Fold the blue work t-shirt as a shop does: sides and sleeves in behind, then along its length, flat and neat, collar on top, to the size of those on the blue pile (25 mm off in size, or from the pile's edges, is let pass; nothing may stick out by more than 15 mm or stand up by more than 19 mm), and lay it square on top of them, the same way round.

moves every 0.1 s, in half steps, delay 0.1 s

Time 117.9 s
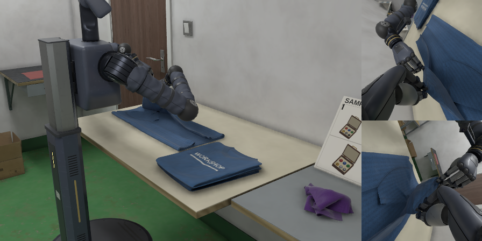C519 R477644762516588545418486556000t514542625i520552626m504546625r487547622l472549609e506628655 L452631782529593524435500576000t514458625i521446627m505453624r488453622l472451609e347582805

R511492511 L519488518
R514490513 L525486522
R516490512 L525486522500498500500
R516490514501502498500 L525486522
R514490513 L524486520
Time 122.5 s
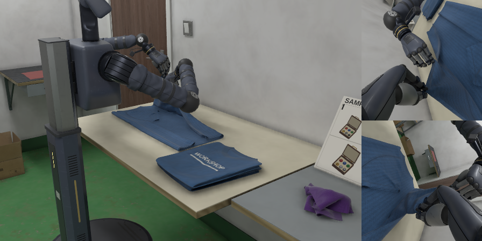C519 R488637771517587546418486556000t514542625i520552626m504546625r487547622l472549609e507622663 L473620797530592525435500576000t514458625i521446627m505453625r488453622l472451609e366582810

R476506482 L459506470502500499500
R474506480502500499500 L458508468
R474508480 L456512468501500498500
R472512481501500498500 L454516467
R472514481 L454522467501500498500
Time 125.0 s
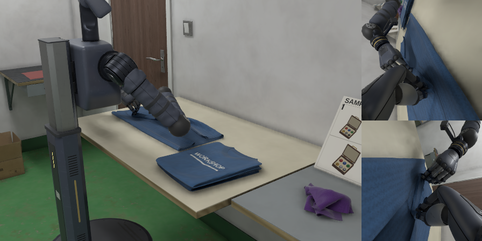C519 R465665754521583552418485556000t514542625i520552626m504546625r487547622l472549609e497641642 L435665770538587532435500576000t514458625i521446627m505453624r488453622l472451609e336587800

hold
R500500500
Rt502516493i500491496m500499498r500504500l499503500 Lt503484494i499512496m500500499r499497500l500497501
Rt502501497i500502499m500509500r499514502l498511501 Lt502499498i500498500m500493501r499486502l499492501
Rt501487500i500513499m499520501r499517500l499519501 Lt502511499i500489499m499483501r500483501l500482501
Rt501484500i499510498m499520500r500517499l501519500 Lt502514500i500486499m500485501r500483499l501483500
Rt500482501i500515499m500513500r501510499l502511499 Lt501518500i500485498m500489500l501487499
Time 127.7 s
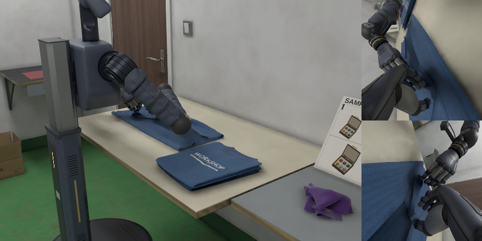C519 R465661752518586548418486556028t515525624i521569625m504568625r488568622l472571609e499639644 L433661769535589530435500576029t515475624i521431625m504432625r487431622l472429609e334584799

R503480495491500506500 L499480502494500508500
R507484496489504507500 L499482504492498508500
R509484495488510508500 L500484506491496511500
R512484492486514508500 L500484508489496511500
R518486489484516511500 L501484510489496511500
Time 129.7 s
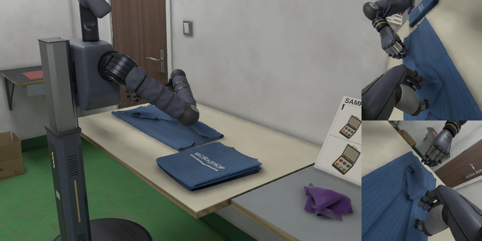C519 R483654742506599512439494579028t515525624i521569625m504568625r488568622l472571609e507630644 L432651778508599508428500570029t515475624i521431625m504432625r487431622l472429609e337584801

R551520490493502506500
R543520490493502506500
R533520493491502505500
R524520496491502505500
R514518498493502506500
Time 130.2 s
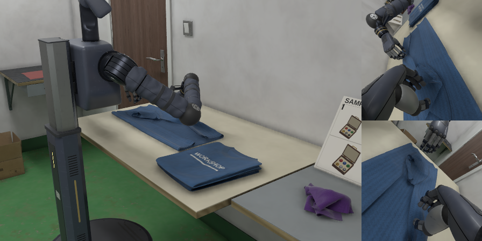C519 R495659739501600504441497581028t515525624i521569625m504568625r488568622l472571609e508629643 L432651778508599508428500570029t515475624i521431625m504432625r487431622l472429609e337584801

R506518498
R499518498
R495518495
R492516494
R492516494
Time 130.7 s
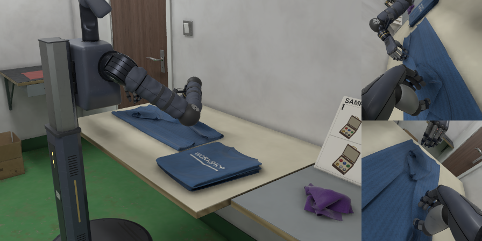C519 R495664739498600502442497581028t515525624i521569625m504568625r488568622l472571609e507630642 L432651778508599508428500570029t515475624i521431625m504432625r487431622l472429609e337584801

R489514491
R482514486
R480512487
R487508491
hold
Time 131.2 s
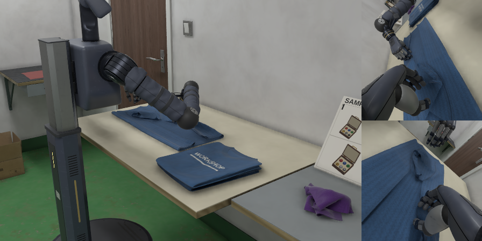C519 R491668736499600502442497581028t515525624i521569625m504568625r488568622l472571609e505632639 L432651778508599508428500570029t515475624i521431625m504432625r487431622l472429609e337584801

hold
hold
R501480502
R499462502
R497460503
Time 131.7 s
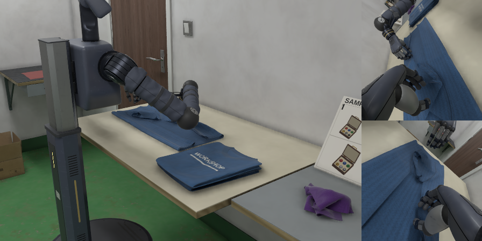C519 R491664736499600502442497581028t515525624i521569625m504568625r488568622l472571609e506631639 L432651778508599508428500570029t515475624i521431625m504432625r487431622l472429609e337584801

R496470507498500501500
R493484519
R485494529
R478496548
R472498564
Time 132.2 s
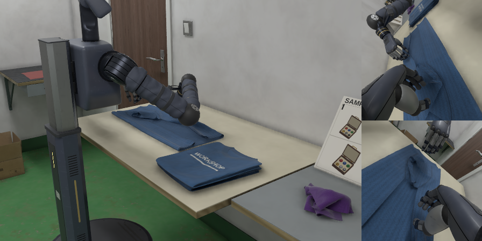C519 R488660743498600502442498581028t515525624i521569625m504568625r488568622l472571609e506630647 L432651778508599508428500570029t515475624i521431625m504432625r487431622l472429609e337584801

R466500574
R465498578
R465498576
R468498571
R475498559
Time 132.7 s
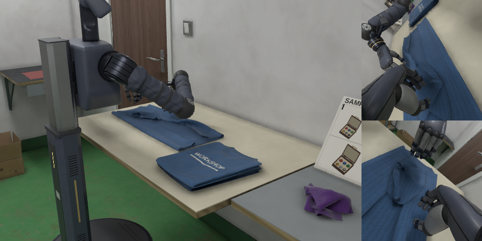C519 R478660763498600501442498581028t515525624i521569625m504568625r488568622l472571609e500628668 L432651778508599508428500570029t515475624i521431625m504432625r487431622l472429609e337584801

R481500543
R485508529
R491516519
R495524512
R498530507
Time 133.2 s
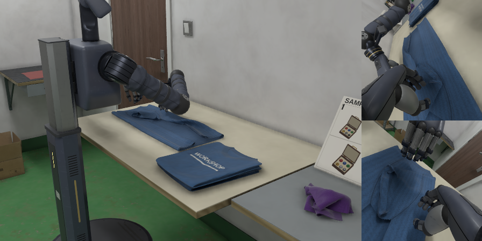C519 R475663771498600501442498581028t515525624i521569625m504568625r488568622l472571609e496628675 L432651778508599508428500570029t515475624i521431625m504432625r487431622l472429609e337584801

R499520502
hold
R499500498
hold
hold
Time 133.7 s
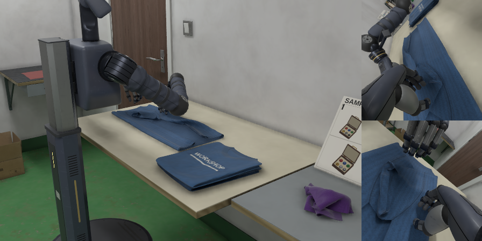C519 R475666772498600502442498581028t515525624i521569625m504568625r488568622l472571609e496629675 L432651778508599508428500570029t515475624i521431625m504432625r487431622l472429609e337584801

R500502500
R500504500
R500506500
R500506500
R500506500
R500506500
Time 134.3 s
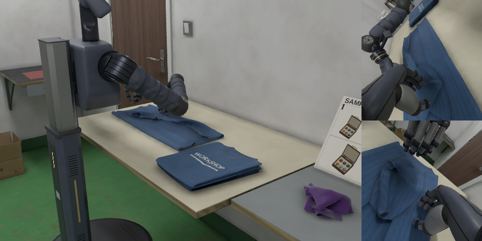C519 R475667772498600502442498581028t515525624i521569625m504568625r488568622l472571609e495629675 L432651778508599508428500570029t515475624i521431625m504432625r487431622l472429609e337584801

R500508500
R500508500
R499506498
R499506498
R500506500
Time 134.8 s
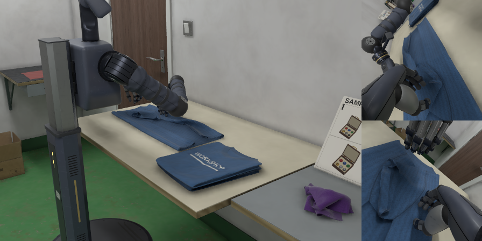C519 R474669772498600502442498581028t515525624i521569625m504568625r488568622l472571609e495630675 L432651778508599508428500570029t515475624i521431625m504432625r487431622l472429609e337584801

R500508500
hold
hold
hold
R500506500 L521506486499492498500t500509500i500491500m500491500r500491500l500491500
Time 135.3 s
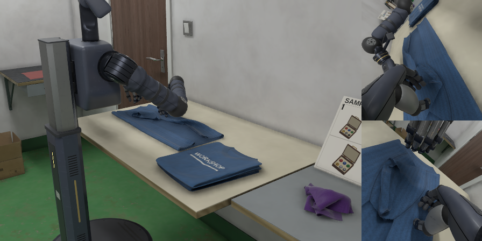C519 R474669772498600502442498581028t515525624i521569625m504568625r488568622l472571609e494630675 L432651778508599508428500570029t515475624i521431625m504432625r487431622l472429609e337584801

R500508500 L540512471499482498500m500490500r500490500
L545514467501480498500m500492500l500492500
L542516470501480498500
Ri501500501 L536516473499480498500
L531516477499480496500
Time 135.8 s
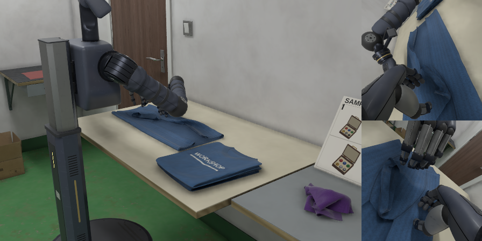C519 R474669772498600502442498581028t515525624i521568625m504568625r488568622l472571609e494630675 L443655770508599510417501556047t515484624i521422625m504422625r487422622l472420609e347589805

L524516483501480496500
L517518487501482498500
Rm499501501 L512518491499488498500
L509518494
L508520498
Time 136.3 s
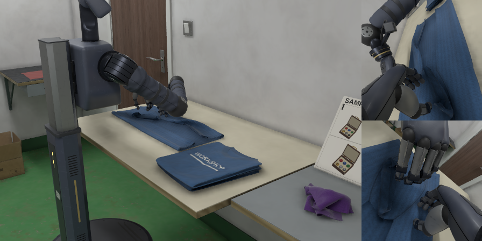C519 R474669772498600502442498581028t515525624i521568626m504568625r488568622l472571609e494630675 L447660766509599511410503544047t515484624i521422625m504422625r487422622l472420609e352594805

L506522498
Ri500500499 L503522497
Rm500501500 L504522499
Rt499501501 L502522499
Ri500501500 L502522499
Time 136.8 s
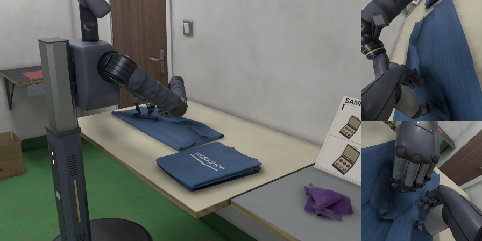C519 R474669772498600502442498581028t515525624i521568625m504568625r488568622l472571609e494630675 L449666766509599511410503544047t515484624i521422625m504422625r487422622l472420609e354597805

Rm501502500 L502514499
Ri499501500
hold
Rt500501499
hold
R502506499m500500501
Ri500500501 L501500502
R500508500m499499500 L501500504
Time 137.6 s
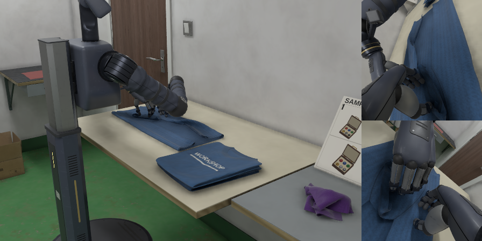C519 R475669772498600501442498581028t515526624i520569625m504569626r488568622l472571609e494630675 L449667766509599511410503544047t515484624i521422625m504422625r487422622l472420609e354598805

Ri501500501
Ri501500500
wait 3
L500502500
hold
Rm501499500
Rt500500501 L502502501
Rt500500501
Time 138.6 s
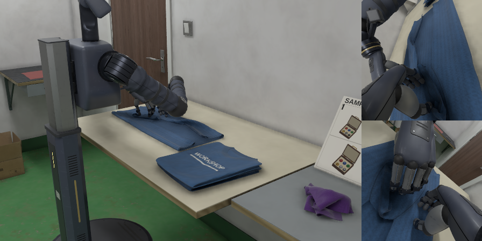C519 R474669772498600502442498581028t515525624i521568625m504568625r488568622l472571609e494630675 L449667766509599511410503544047t515484624i521422625m504422625r487422622l472420609e355598805

Ri500501500 L500502500
Rt500500499
Rt500500499 L500502500t499500500
Rm499500500
hold
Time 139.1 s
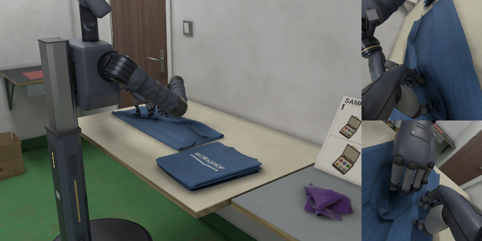C519 R474669772498600502442498581028t515525624i521568625m504568625r488568622l472571609e494630675 L449668766509599511410503544047t515484624i521422625m504422625r487422622l472420609e355598805

Lt500500501
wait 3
L498502499t500507500i500494500m500494500r500495500l500495500
L494502493t500517499i500486500m500486500r500486500l500487498
Rt500500501 L494502491t500522498i500484500m500484500r500484500l500486497
L494502491t501520498
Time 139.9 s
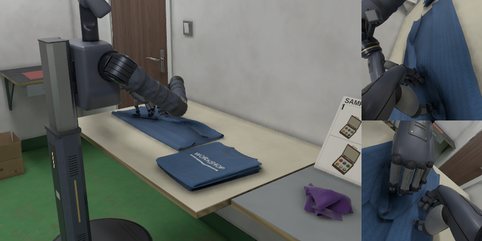C519 R474669772498600502442498581028t515525624i521568625m504568625r488568622l472571609e494630675 L448668765509599511411503545065t514493625i521413626m504414626r487413622l472411609e354598805

L494502491t501514498l500496499
Rm501500500 L493502489
R501510498 L493500489t501503499
L493500489t501498501i500501500r500503500
R501508498 L492500488t501489502i500503500m500502500r500506500l500505502
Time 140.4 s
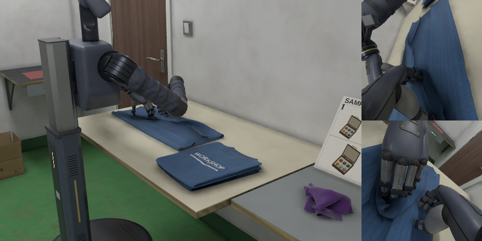C519 R474669772498600502442498581028t515526625i521568625m504568625r488568622l472571609e494630675 L446668762509599511410503544089t515509623i521406625m504406625r487405622l472404607e353599805

L492500488t500484503i500505501m500503500
R500508500 L491502488
Rm499500501 L491502488i500503500m500502500r500503500l500503501
L492500488t501498500i500501500
L492500488t501501500i500499500
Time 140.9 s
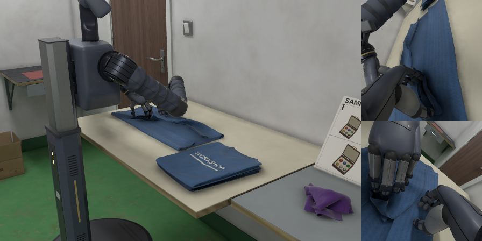C519 R474669772499600502442498581028t515525625i521568625m504568626r488568622l472571609e494630675 L443668759509599511411503545070t514495625i521411626m504408625r487412622l472410609e352599804

Rt501500500 L491502488t501503499i500499500r500501500l500501500
L491502488r500501500
Rt501500499m500500499 Li500499499
L499500498r500501500l500501500
Ri499501501 Li500500499m500501500r500502500
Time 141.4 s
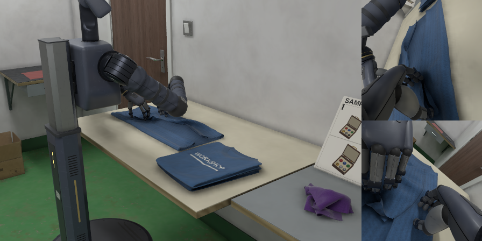C519 R474669772498600502442498581028t515525624i521568625m504568625r488568622l472571609e494630675 L442668756509599511411503545073t514497624i521410626m504409625r487413622l472412609e351600804

Li500501500m500502500l500502500
Rr500498500l500498500 Lr500502500
Rt501504500i500497499m500499500r500494500l500494500 Li500501500
Rt501506500m500498500 L500502500i500501500
Rt500505500 Lr500501500
Rt500503500l500498500 Lt501500500m500501500
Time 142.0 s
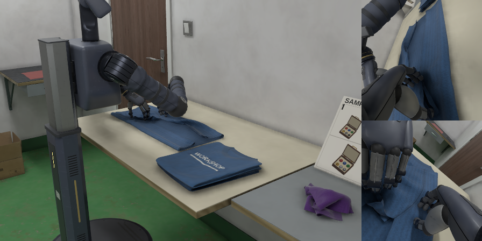C519 R474669772498600502442498581023t515528624i520566625m504567625r488563622l472565609e494630675 L442668756509599511411503545071t514497624i521411625m504411625r487416622l472414609e351600804

Rt500501500m500499500r500498499l500498500 Ll500501500
hold
Rt500499500 Li500501500
Rr500499500 L500500500t501498500i500502500m500501500
L499492498t502492500i500505500m500503499
L497484497t502484500i500508501m500505500r500501500
L497482497t502480499i500511500m500507500r500502500l500502500
L500482500t501482498i500511499m500508500r500505500l500505500
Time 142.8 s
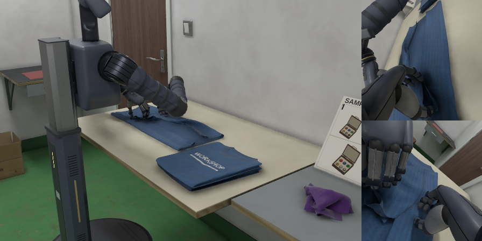C519 R474669772498600502442498581023t515528624i520565625m504566625r488561621l472563609e494630675 L441666755509599511411503545056t515487625i521417626m504415625r487417622l472415609e351599804

L508480508502500506500t500505500i500498500m500502500r500501500l500499500
L511484509501500510500r500499500l500498500
L508492506
R501508498 Li500498500
hold
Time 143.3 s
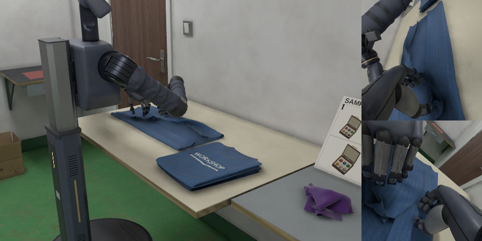C519 R474669772498600502442498581023t515528624i520565625m504566625r488561621l472563609e494630675 L442662756504599511410499544054t515487624i521418626m504418625r487418622l472415609e353598805

hold
L508496506499500502500
L516492514500500506500
L520492521500500508500
L522494521500500508500
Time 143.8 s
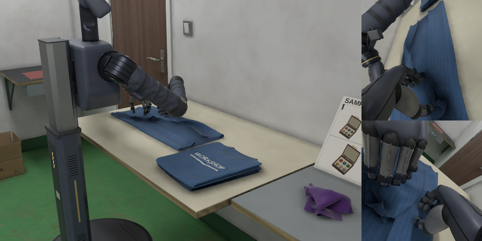C519 R474669772498600502442498581023t515528624i520565625m504566625r488561621l472563609e494630675 L444661758501599511410496544055t515488624i521418626m504418625r487418622l472415609e356597806

L522496519500500508500
L521500515500500508500
L519504516500500508500
L519506516500500508500
L521508515502498508500
